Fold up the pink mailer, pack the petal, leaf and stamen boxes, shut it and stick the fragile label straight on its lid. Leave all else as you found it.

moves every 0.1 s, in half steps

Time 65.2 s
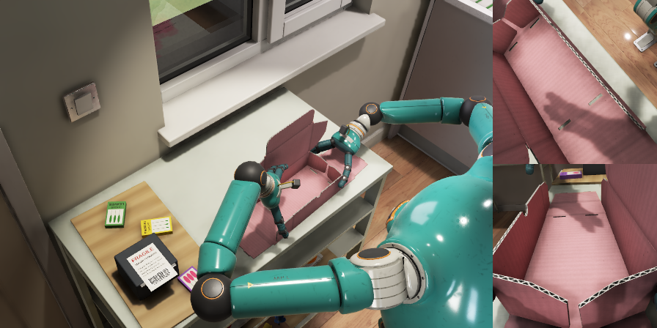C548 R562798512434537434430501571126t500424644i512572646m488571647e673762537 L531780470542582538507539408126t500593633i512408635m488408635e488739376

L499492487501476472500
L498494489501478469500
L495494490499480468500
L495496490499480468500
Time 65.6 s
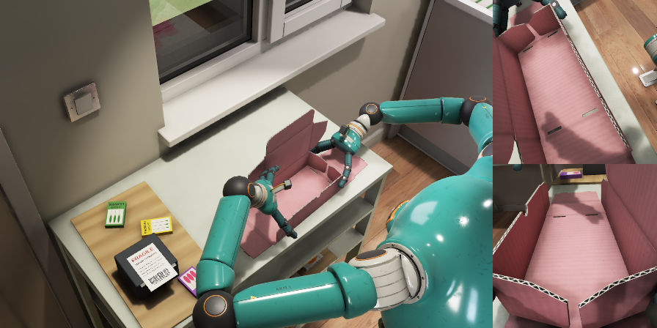C548 R562798512434537435430501571126t500424644i512572646m488571647e673762537 L530778468553571546531535411126t500593633i512408635m488408635e490739367

L495496490499480468500
L495496490499480468500
L495496490500480467500
L494496491502480468500
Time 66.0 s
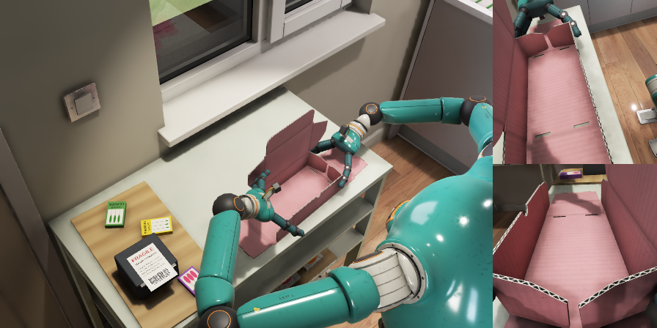C548 R562798512434537434430501571126t500424644i512572646m488571647e673762537 L529777465561557555552524418126t500593633i512408635m488408635e492739359

Rt500518506i500489504m500475506 L493498493501482469500
L485500505497486475500e504510491
L475504520495490478500e497520512
L470504528497492479500
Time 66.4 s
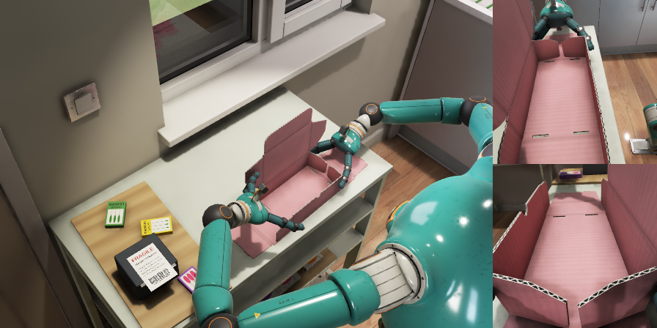C548 R562798512434537435430501571126t500423644i512572646m488571647e673762537 L525777468565546561564511424126t500593633i512408635m488410636e493742357

L470504528497492479500
L468504527496492481500m500497498
L469508523496492483500
L473520502498494489500m500496497
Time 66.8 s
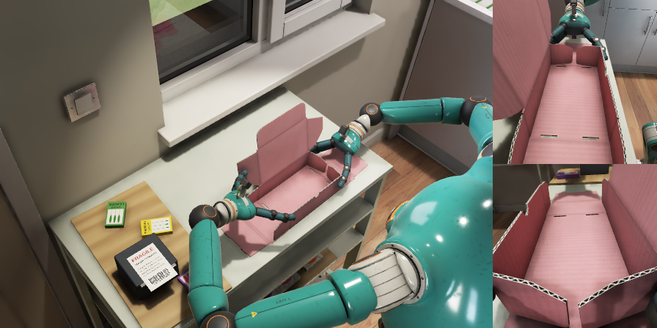C548 R562798513433537436431501572126t500424644i512572646m488571647e673762537 L519778472567538564569501427126t500593633i512410636m488409635e493749361

L479534482i500497498
L485548476
L491558485i500496497m500499500
L499566494i500498499m500500501e507530504
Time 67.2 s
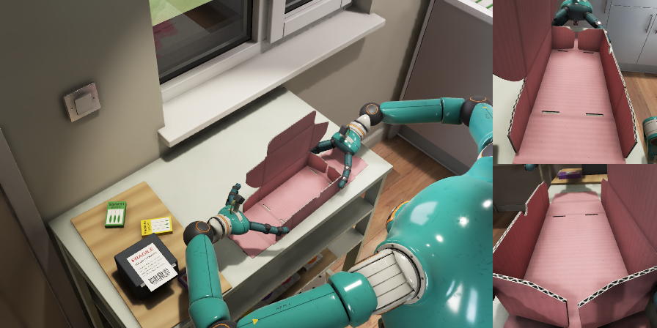C548 R562798512434537435430501572126t500423644i512572646m488571647e673762537 L516789468567537564569500428126t500593633i512408634m488407634e494754359

L505566503i500500501m500501500e507532512
L514554511i500501500e506530513
Ri500490503m500474505 L520540517
L513520513
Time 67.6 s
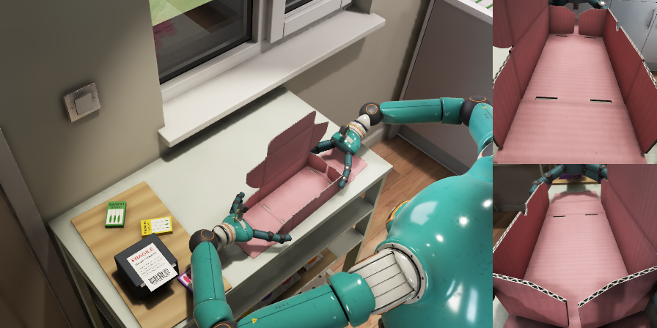C548 R562798512434537435430501571126t500423644i512572646m488571647e673762537 L519800471567537564569500427126t500593633i512409635m488409635e496761362

Lm500499500
L500500500i500499500
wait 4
L500498500
Rt500518506i500492503
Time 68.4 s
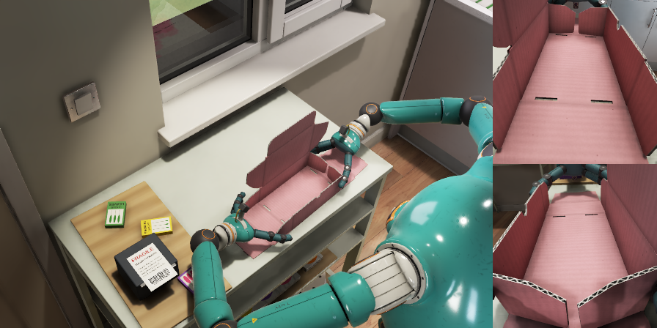C548 R562798512434537435430501571126t500423644i512571646m488570647e673762537 L519800471567538564569500428126t500593633i512408635m488408635e496761362

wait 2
R500502500t500509504i500496502m500487504 Lt500492506i500509506m500509506
Rt500501500i500499500m500500501 Lt500489509i500512509m500512509
Rt500499500i500501500m500501500 L501500503t500488508i500512508m500512508
Rt500498499i500502500m500502499 Lt500487507i500512507m500512507
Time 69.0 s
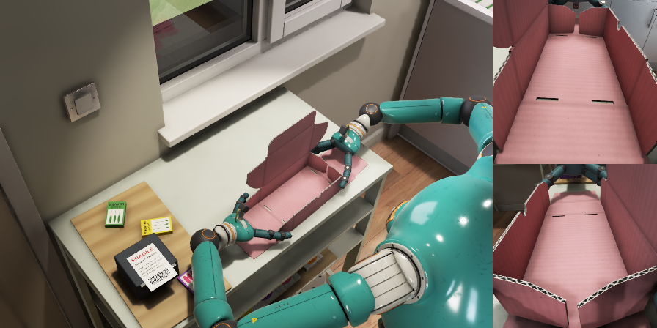C548 R562798512434537435430501571126t500421643i512573646m488573647e673762537 L519800471567538564569500428126t500584640i512418642m488418642e496761362

R500500500 L502500501t500500499i500513505m500513505
L503500502i500512503m500512503
Li500510501m500510501
Rt500502501i500497502 Li500513500m500513500
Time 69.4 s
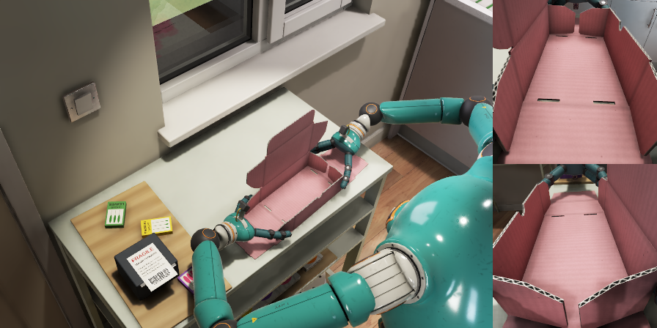C548 R562798512434537434430501571126t500418642i512577645m488574646e673762537 L519800471567538564569500428126t500584640i512432647m488432647e496761362

Rm500499501 L502500501i500499500m500512500
Ri500496502 Li500497500m500508500
Rt500503502 L503500502t500480509i500510502m500506502
R500500500i500496502 Lt500465512i500525503m500515503
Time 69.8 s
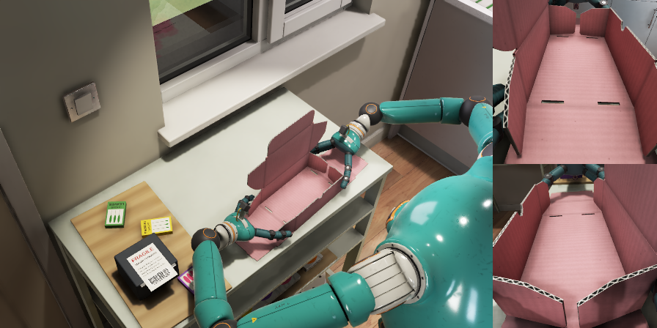C548 R562798512434537434430501571126t500418642i512576646m488573647e673762537 L519800472567538564569500428126t500582641i512434647m488441646e496761362

Rt500504502 L502500501500502500500t500456510i500533501m500526502
Ri500496501 L502502501t500468505i500527500m500527500
Rt500504502 L502502501t500476499i500527496m500520497
L504500500t500481494i500520496m500515496
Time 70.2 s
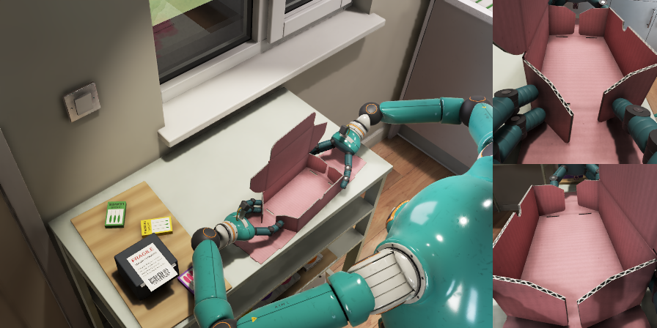C548 R563798512435537434429501571126t500419642i512572647m488573647e673762537 L519800472567538564569500427060t500542651i512461648m488468648e496761363

Rt500504502 Li500515496
Ri500502499 L506500502t500498496i500506498m500501499
Rt500505502i500503499 Lt500509499i500499500m500494500
L508500503t500515500i500494501m500490501
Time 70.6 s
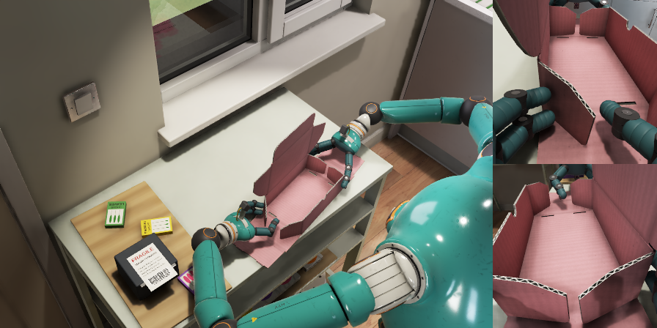C548 R563798512435537434429501570126t500419642i512573647m488573647e673762537 L519800472567538564569500428045t500534646i512470645m488473645e496761363

L508500503t500517501i500492502m500488502
Rt500504502i500501500 Lt500513500i500494501m500491501
hold
R500500500500500500500 L500500500500500500500t500503500
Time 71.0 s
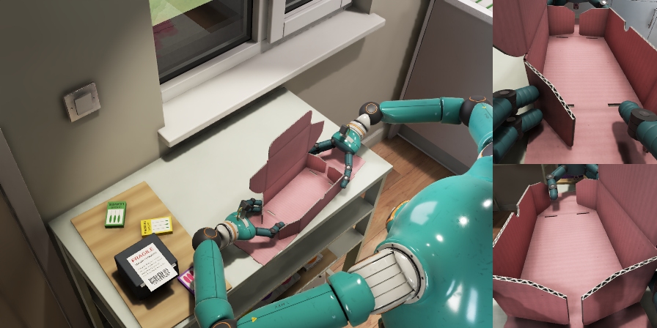C548 R563798513435537434429501571126t500420642i512575646m488574647e673762537 L520800472567538564569500428072t500550646i512460646m488462646e496761363

hold
Rm500499500 Lt500494500i500508500m500506500
hold
Ri500498501
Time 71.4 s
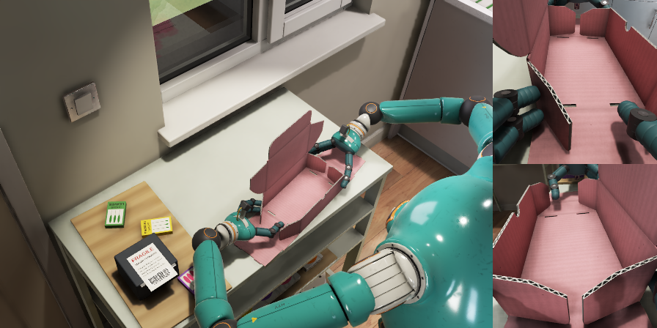C548 R563798513435537433429501570126t500420643i512576646m488574647e673762537 L520800472567538564569500428066t500547646i512463646m488465646e496761363

Lt500496499i500507500m500505499
Rm500499500 L512500508t500496500i500507500m500504500
R495498497502504501500i500498500 L529502521500502500500t500496500i500507500m500504500
L545502534500504500500t500497500i500507500m500503500
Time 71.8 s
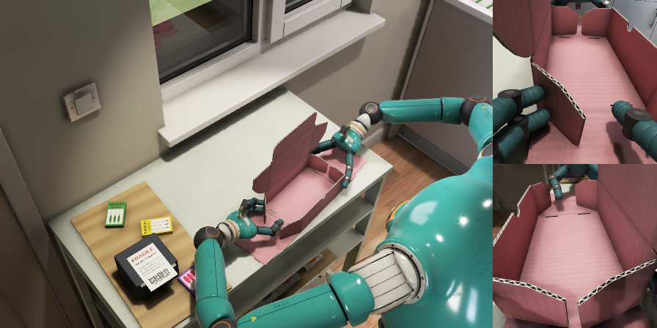C548 R563798512435537434429500570126t500417641i512574647m488573647e673762537 L521800474566538565570500428058t500542646i512464646m488470646e495762364

R492498497t500507504i500500499 L552502538t500496500i500510500m500504500
Rt500511506i500501500m500501500 L554502537t500496499i500513499
Rt500509504 L543502537t500494499i500510499m500506499
Rt500508504 L539500535t500492499i500508499m500507499
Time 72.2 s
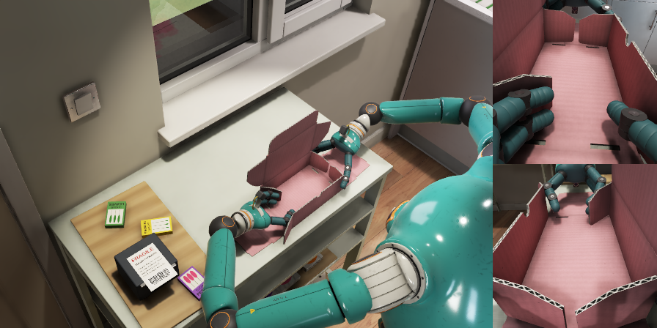C548 R562797512434537434429500571126t500419643i512577645m488575646e673762537 L531800482568538563568500427046t500537645i512474645m488474646e495765371

Rm500498501 L539500535t500492499i500507500m500508499e497504534
Rt500508503i500496502m500497501 L541502536t500492499i500507499m500508499e498504537
Rt500509504i500495502 L541502536t500492499i500507499m500508499e500506538
Ri500494503 L534500529t500492499i500508499m500509499e500504529
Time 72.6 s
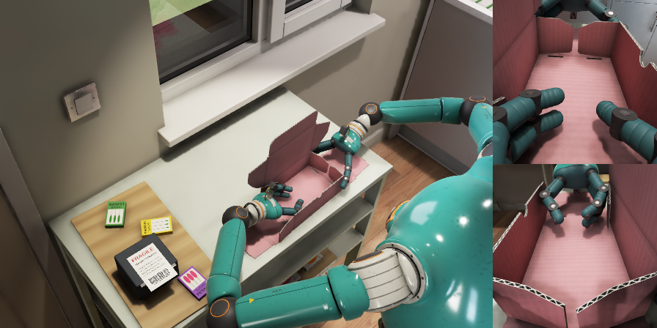C548 R562798512435537434429500570126t500421643i512577645m488574646e673762537 L540800490568537563568500427026t500527644i512484645m488483645e495767379

Rm500497502 Lt500492499i500508499m500508499
R500500500t500508504i500494503 L503500502t500492498i500508499m500508499
Ri500493503 Lt500492498i500507499m500507499
Lt500492498i500505499m500506499
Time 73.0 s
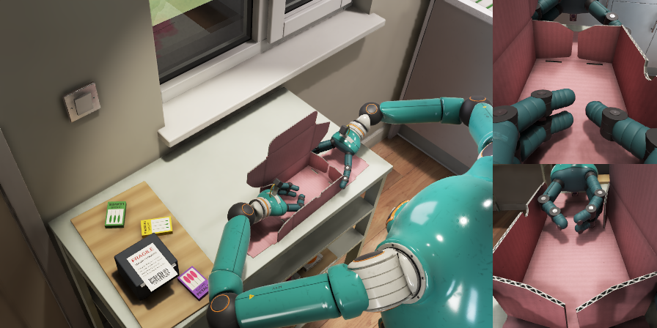C548 R562797512434537434429500571126t500421643i512577646m488575647e673762537 L542800492568538563568500427007t500517642i512493643m488493644e495767381

Ri500492503 Lt500493498m500504499
Rt500508503m500495501 Lt500496500i500501500m500501500
R501502498i500491503 Lt500504504i500489504m500489503
Rt500507503m500495502 Li500486505
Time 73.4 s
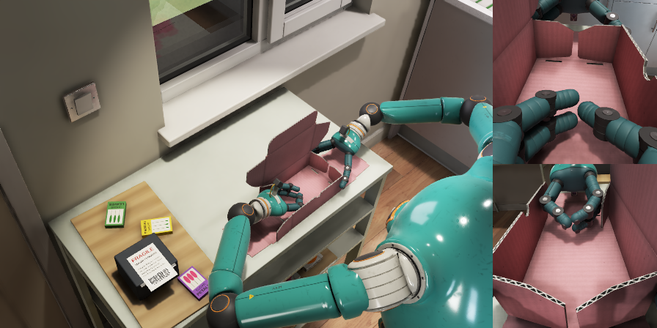C548 R562797512434537435430500571126t500421643i512576646m488574646e673762537 L542800492568538563568500427001t500512642i512494644m488494644e495767381

Li500486504m500491503
Ri500492503 Li500490502
Ri500492503m500495502
hold
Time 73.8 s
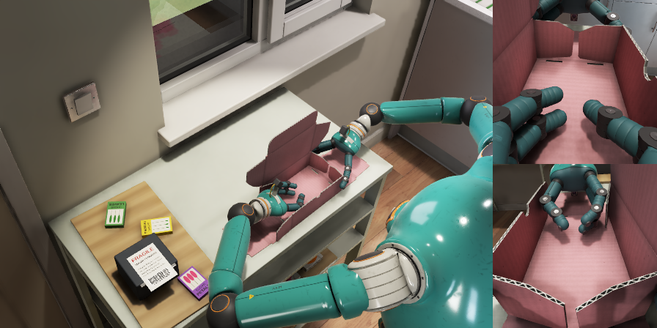C548 R562797512434537435430500571126t500421643i512575646m488574647e673762537 L542800492568538563568500427016t500516645i512481648m488485647e495767381

Li500499500
Rt500511505i500492503m500496501 Li500501500
Rt500514506i500490504m500492503 Li500502500
Rt500522507i500484505m500486504 Li500503500
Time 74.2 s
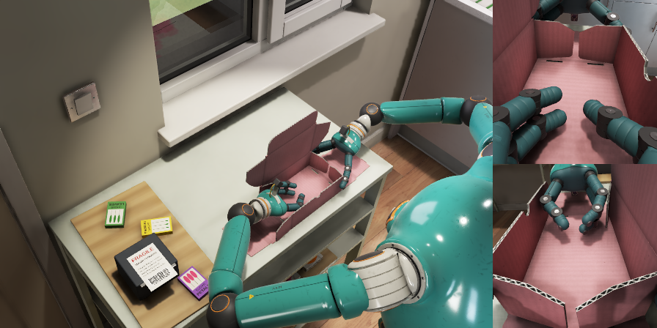C548 R563797512434537435430501571126t500421644i512575646m488574647e673762537 L542800492568538563568500427016t500516645i512481648m488485647e495767381

Rt500528508i500478506m500480506
Ri500477506 Li500503499
Ri500479506 L486500489
L465498470499502502500i500502499
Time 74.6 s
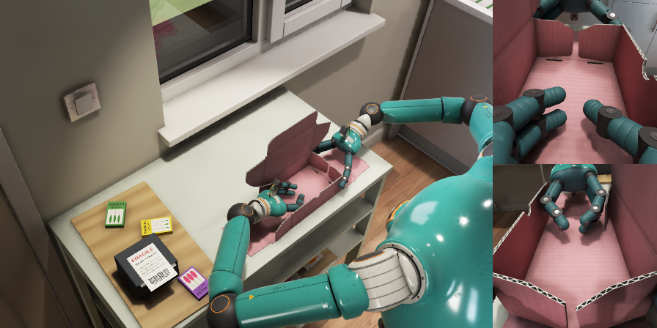C548 R563797512434537435430501571126t500423644i512572646m488572647e673761537 L541800491568538563568500427014t500516645i512484647m488485647e495767379

L449498458
L445496455499502502500
L447496457
L449496458499502502500e497478465
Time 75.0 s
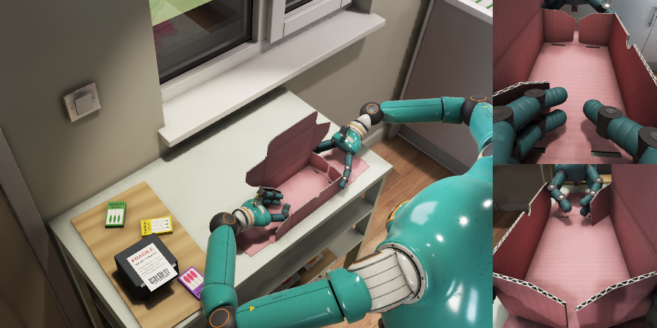C548 R563797512434537435430501571126t500423645i512572647m488572647e673761537 L529799481568539562568500426014t500516645i512485646m488485647e495764370

L448496455e497474467
L448496455497502501500
L443498452494502506500
L434500448488502516500
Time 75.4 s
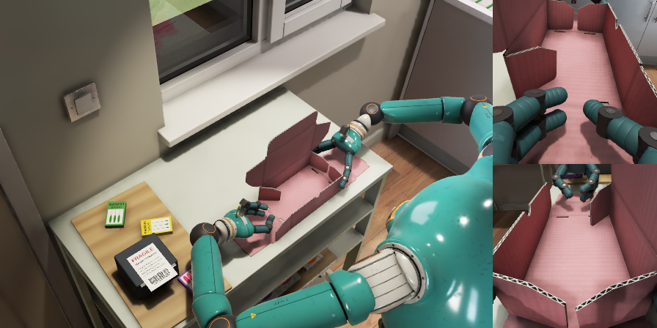C548 R563797512434537435430501571126t500423645i512572647m488572647e673761537 L517799470567542560567500425014t500516645i512485646m488485647e494758363

L429500445483502520500
L428502442483502520500
L429504440483502520500
L430502443482502521500e495450485
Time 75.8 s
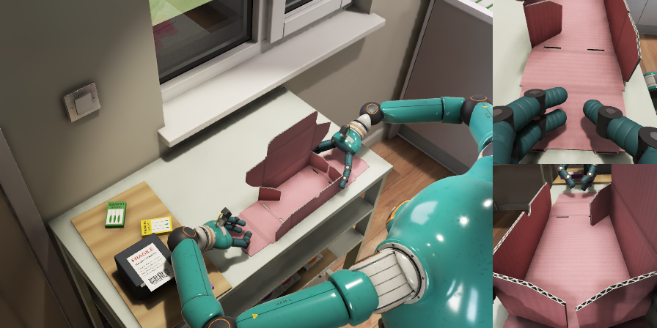C548 R563797512434537435430501571126t500423645i512572647m488572647e673761537 L501800457560559553566500425014t500516645i512485646m488485647e494748358

R506488502498502503500 L448500459485502516500
R517460504494504510500 L478500483
R525438506490504515500
R527434506488502516500e540512483
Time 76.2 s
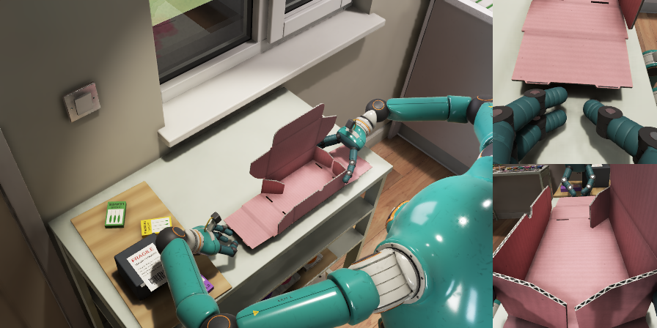C548 R566789513431531435431500573126t500424645i512571647m488571648e679760537 L494800451556567548565500424014t500516645i512485646m488485647e493743357

R519452503491502511500e528520482
R509480501e513512491
R501496498498500503500e501506498
hold
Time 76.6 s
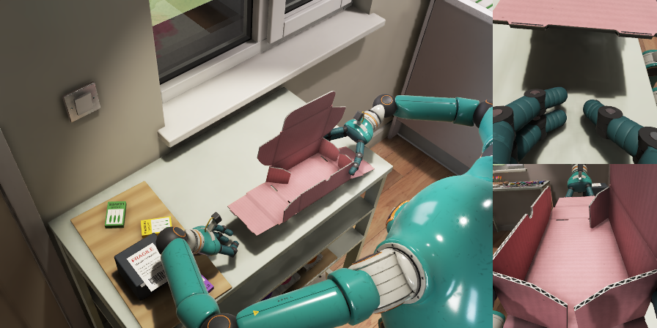C548 R568783513429525434432499573126t500425645i512570647m488571648e683763535 L494800451556567548565500424014t500516645i512485646m488485647e493743357

hold
R499506502500500500500 Lt500501500i500499500m500499500
R497530498503500495500 L499500502505502496500t500510500i500490500m500490500
R496554495509500489500i500483505m500482505 L498502503508502491500t500518500i500482500m500482500
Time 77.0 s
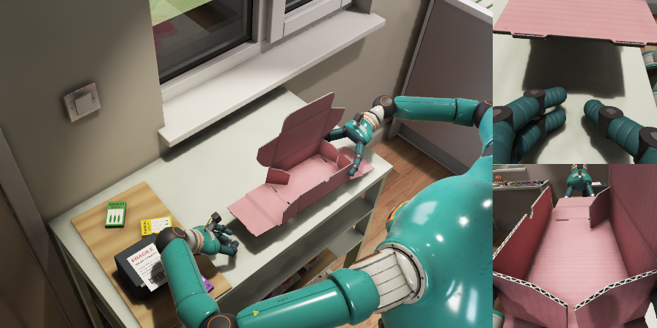C548 R568786513429526434432500573126t500424645i512570647m488571648e682763534 L494800452557566549565500424018t500519645i512483647m488483647e493744357

R494564494511500486500 L501502503509500489500t500524500i500475500m500475500
R495562497510500488500 L506500499509502489500t500524500i500475500m500475500
R497540498507500493500 L508500495509502489500t500517500
L509500494508502488500
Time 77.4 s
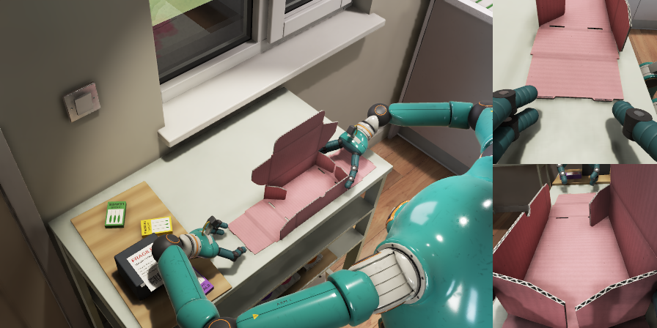C548 R567797512432537437432500573126t500423644i512571647m488571648e679764535 L495800451563557553564500423072t500546646i512456647m488456647e494747357

L515500488508502488500
L521502485509502489500i500498500
L537502498509500489500m500499500
L554500516508500488500
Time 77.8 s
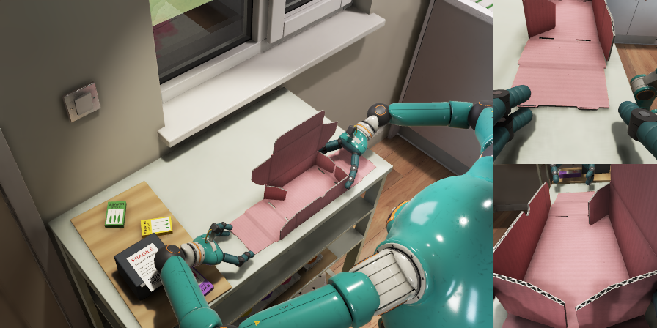C548 R567797512432537437432500573126t500423644i512572647m488571648e679764535 L501800450568548555563500422079t500549646i512452647m488453647e495750354

L560500524510500488500
L560502524510500488500e510534495
L555502526505500492500e509534501
L550502530503500495500e505526508
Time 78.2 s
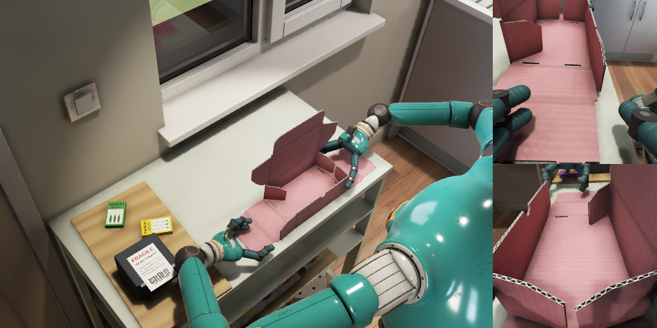C548 R567797512432537437432500573126t500423644i512572647m488571648e679764535 L514800455572539558563500422079t500549646i512452647m488453647e497756354

L544502531
L542502531
L539502532
L537500531
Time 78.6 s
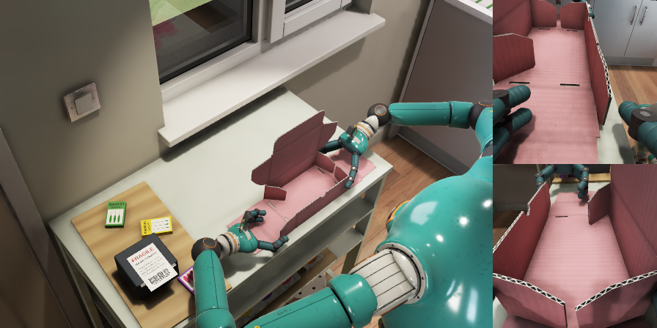C548 R567797512432537437432500573126t500423644i512572647m488571648e679764535 L524800462572538558563500422079t500549646i512452647m488453647e497760357

L523500520
hold
hold
hold
R501504498t500513505i500491503m500491503 L497500505t500491500i500508500m500508500
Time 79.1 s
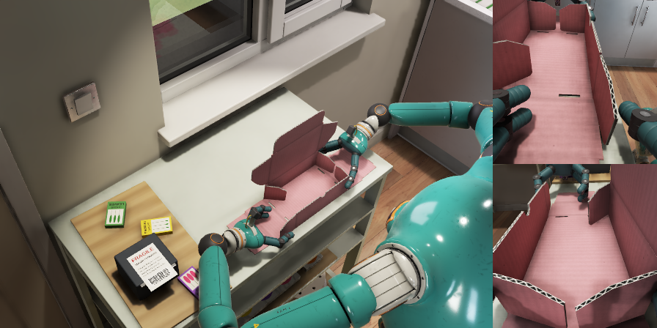C548 R567797512432537437432500573126t500423644i512572647m488571648e679764535 L527800465572538558563500422079t500549646i512452647m488453647e497761358

R501502498t500499500i500500501m500500501 L495500508500498500500t500488500i500512500m500512500
Ri500501501m500501500 L491500513t500489500i500512500m500512500
Ri500500501 L491500518t500489500i500512500m500512500
Rt500502501i500497501 L494500520t500489500i500512500m500512500
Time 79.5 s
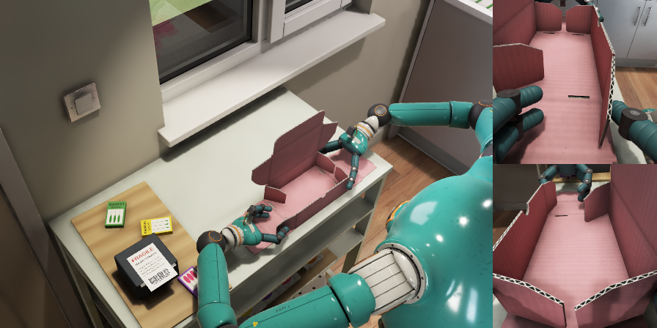C548 R567798512432538437432500573126t500419643i512577646m488574647e679764535 L525800468571538559564500423055t500537646i512465647m488465647e496762361

R500498500 L496500521t500502500i500512500m500512500
Rt500503501i500495501 L502500523i500513500m500513500
Rt500504502i500496502m500497501 L508502524i500513500m500513500
Ri500496502 L510500525t500492499i500501499m500501499
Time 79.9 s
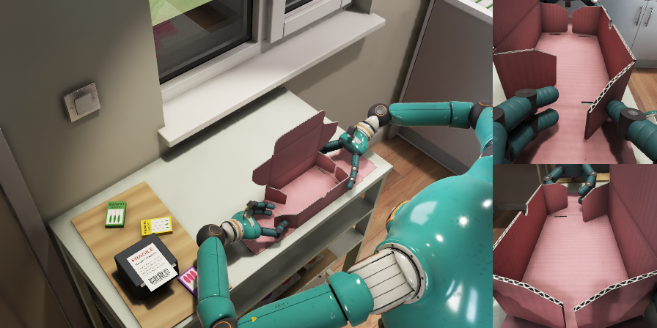C548 R567797512432537437432500573126t500419642i512574646m488574647e680764535 L525800473572538559564500423041t500538646i512479647m488480647e496764365

Ri500496502 L513500528t500489499i500498499m500498499e498502522
Rt500506503i500495502 L522500528t500488499i500499499m500499499e497502524
Rm500497501 L530500531t500491499i500502499m500502499e498506522
Rt500506503i500494503 L535502530t500492499i500504499m500504499
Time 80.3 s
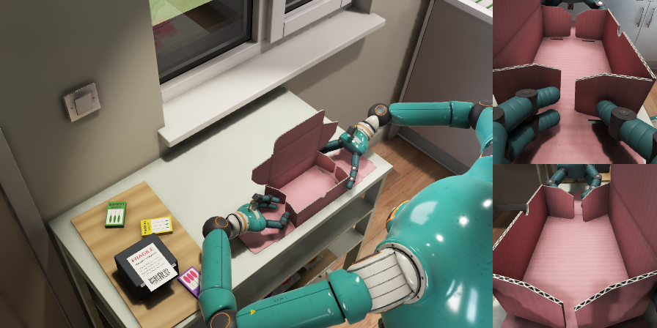C548 R567797512432537437432500573126t500419643i512575646m488573647e680764535 L530800479572538559563500423030t500526645i512479646m488480646e495765371

Rt500507503 L535500530t500493499i500505499m500505499
Ri500493502m500497501 L534500529t500494499i500505499m500505499
Rt500507503 L534500529t500494499i500505499m500506499
Rt500507503 L534500529t500494499i500505499m500506499
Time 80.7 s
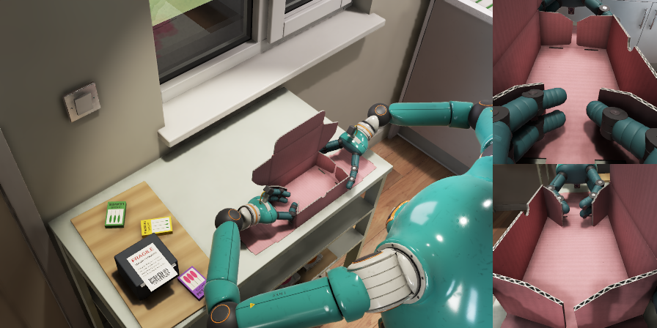C548 R567797512432537437432500573126t500420643i512573647m488572647e679764535 L537800485572538559564500423016t500518643i512485645m488485645e495767376

Ri500494502 L534502529t500494499i500506499m500506499
Rt500508503 L535500530t500494499i500506499m500506499
L532500528t500494498i500506499m500506499
Rt500508503 L518500516t500494498i500505499m500505499
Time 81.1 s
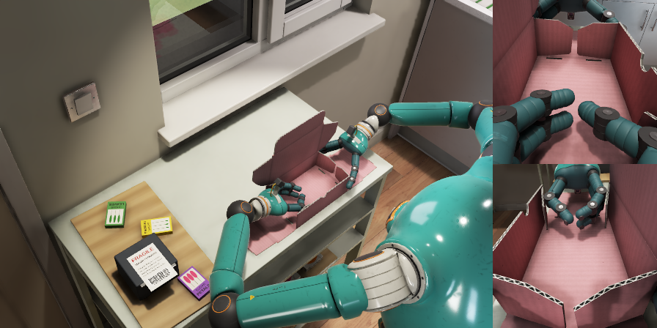C548 R567797512432537437432500573126t500420643i512572647m488572647e679764535 L544800492572537559563500423001t500511642i512493643m488492644e496769383

Rt500508504 L507502504t500497499i500502500m500502499
Rt500508504 Lt500502502i500497502m500498501
Lt500504503i500495502m500495502
Rt500509504i500495503 Lt500506503i500494502m500494502
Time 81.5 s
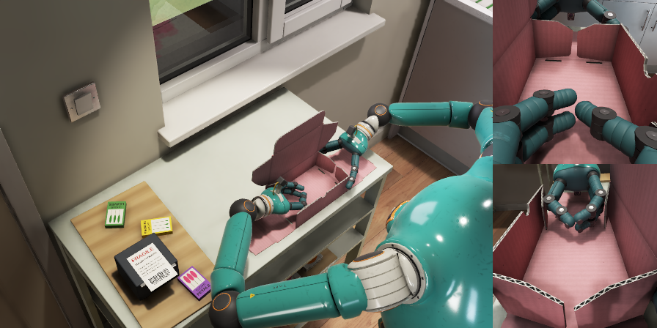C548 R567797512432537437432500573126t500420643i512573647m488572647e679764535 L545800492572538559564500423000t500510642i512493644m488492644e496769383

Li500495502m500495502
hold
Rt500512505i500494502m500498500
Rt500517506i500489503m500492502
Rt500525508i500482505m500485504 Lt500502501
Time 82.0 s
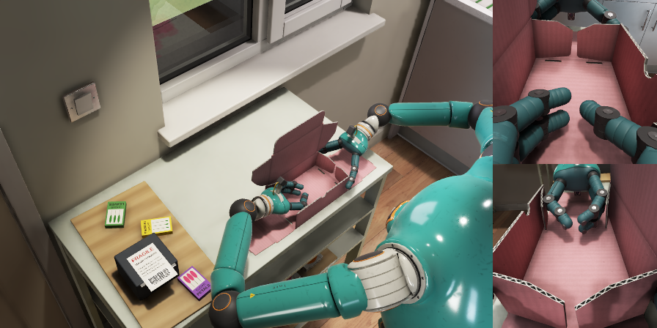C548 R567797512432537437432500573126t500422644i512574646m488572647e679764535 L545800492571538559564500423008t500513644i512489646m488488646e496769383

Rt500529508i500479506m500481505 Li500498500m500499500
L498500499t500503501
Ri500482505 L481498485e495488482
L459498467499498502500m500499500
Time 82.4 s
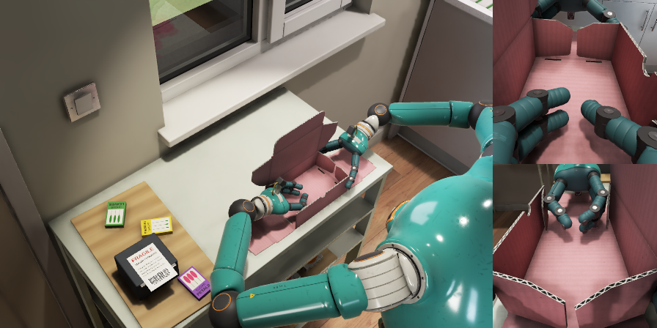C548 R567797512432537436432500573126t500423644i512571647m488570647e679764535 L544800491572538559563500423010t500515645i512487646m488487646e496768382

L447496457
L448496455
L447496457499498502500t500499500
L447496457t500500501i500498501m500498501
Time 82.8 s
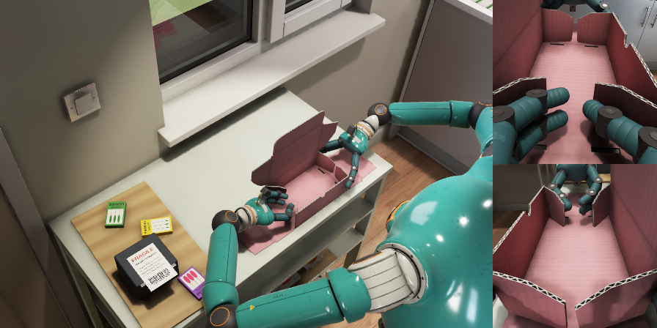C548 R567797512432537437432500573126t500423644i512571647m488570647e679764535 L532799481570539560565500424012t500516645i512487646m488486646e495765372

L447496457497500501500
L463498472
L487500491
L500500500500500500500
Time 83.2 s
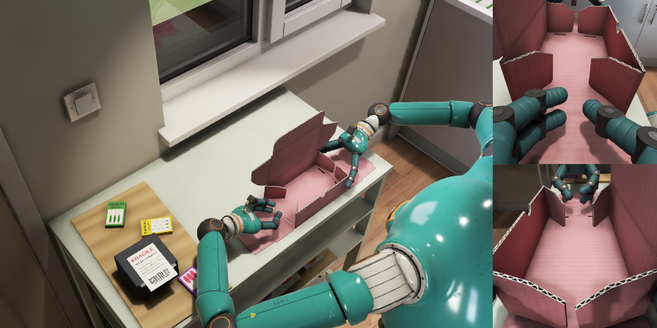C548 R567797512432537437432500573126t500423644i512571647m488570647e679764535 L524799475570540559565500424013t500516646i512485647m488485647e495762367

hold
hold
R500500500500500500500
hold
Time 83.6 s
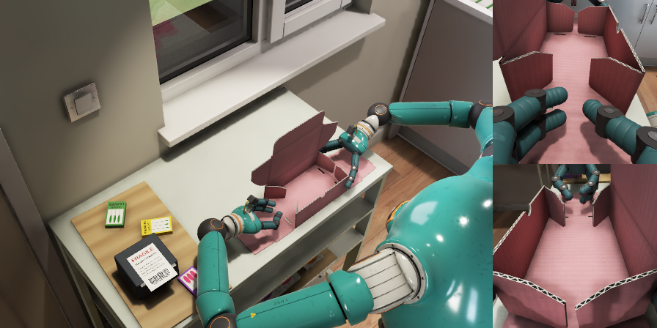C548 R567796512432537437432500573126t500423645i512571647m488570647e679764535 L525799475570540559565500424013t500516646i512485647m488485647e495762367

hold
hold
hold
R500504500 L476500482497500505500
R500506500m500481505 L453500465492500509500
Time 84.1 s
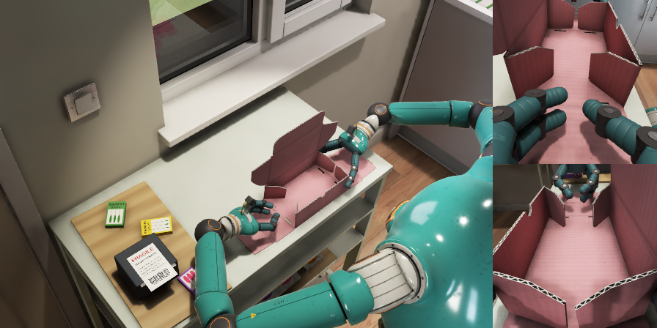C548 R567797512432537437432500573126t500424645i512571647m488570647e679764535 L521799472569543559565500424013t500516646i512485647m488485647e495761366

R502506501 L445500460491500511500
R502508501 L445500460490500512500
L434502451488500516500
L424502441485500519500e493448477
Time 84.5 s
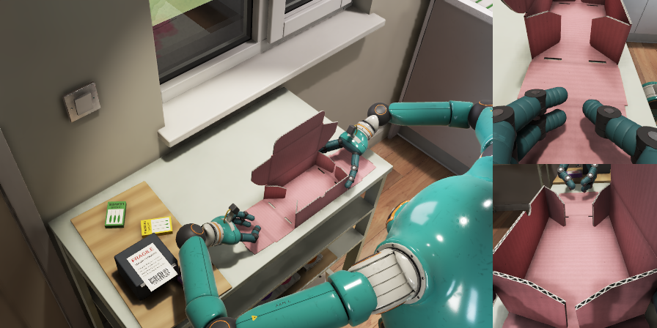C548 R567797512432537437432500573126t500423645i512571647m488570647e679764535 L507799461563555554565500424013t500516646i512485647m488485647e494753360

L420502439483500520500
R501500503 L424500444483500520500
R502478504496498507500 L453500465490500512500
R504452505491498513500
